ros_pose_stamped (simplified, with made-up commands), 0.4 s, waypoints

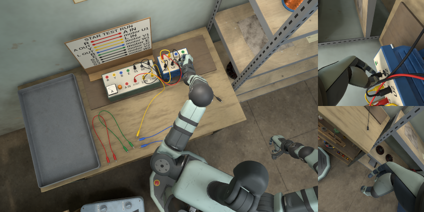R 382 -257 971, -29 -16 -94, 80 49 -33, 17, tips 12 19 104, 13 60 105, 6 36 62, -8 34 55. L 596 363 1005, 16 68 -71, -99 15 -7, 2, tips 12 -29 104, 13 -48 106, 6 -38 52, -8 -36 47. Base. Camera 39 218 2268, 21 11 -97, 44 -90 0
right_pose: {position: {x: 0.3817, y: -0.2571, z: 0.9711}, orientation: {x: -0.482, y: -0.860, z: 0.145, w: 0.088}}
right_gripper: {position: 0.0167}
right_thumb: {thumb_x: 0.0124, thumb_y: 0.0188, thumb_z: 0.1043}
right_index: {index_x: 0.0129, index_y: 0.0601, index_z: 0.1052}
right_middle: {middle_x: 0.0057, middle_y: 0.0362, middle_z: 0.0622}
right_ring: {ring_x: -0.0081, ring_y: 0.0335, ring_z: 0.0550}
left_pose: {position: {x: 0.5961, y: 0.3628, z: 1.0051}, orientation: {x: -0.612, y: 0.694, z: 0.222, w: 0.308}}
left_gripper: {position: 0.0018}
left_thumb: {thumb_x: 0.0121, thumb_y: -0.0289, thumb_z: 0.1044}
left_index: {index_x: 0.0135, index_y: -0.0484, index_z: 0.1059}
left_middle: {middle_x: 0.0056, middle_y: -0.0381, middle_z: 0.0522}
left_ring: {ring_x: -0.0082, ring_y: -0.0364, ring_z: 0.0466}
base: {forward: 0.0000, left: 0.0000, turn_left: 0.000}

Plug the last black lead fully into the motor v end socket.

right_pose: {position: {x: 0.3820, y: -0.2563, z: 0.9712}, orientation: {x: -0.482, y: -0.860, z: 0.144, w: 0.082}}
right_gripper: {position: 0.0165}
right_thumb: {thumb_x: 0.0125, thumb_y: 0.0187, thumb_z: 0.1044}
right_middle: {middle_x: 0.0057, middle_y: 0.0363, middle_z: 0.0618}
right_ring: {ring_x: -0.0081, ring_y: 0.0335, ring_z: 0.0551}
left_pose: {position: {x: 0.5954, y: 0.3596, z: 1.0011}, orientation: {x: -0.612, y: 0.694, z: 0.222, w: 0.306}}
left_gripper: {position: 0.0000}
left_thumb: {thumb_x: 0.0149, thumb_y: -0.0485, thumb_z: 0.0972}
left_index: {index_x: 0.0171, index_y: -0.0272, index_z: 0.0969}
left_middle: {middle_x: 0.0056, middle_y: -0.0376, middle_z: 0.0527}
left_ring: {ring_x: -0.0082, ring_y: -0.0360, ring_z: 0.0469}
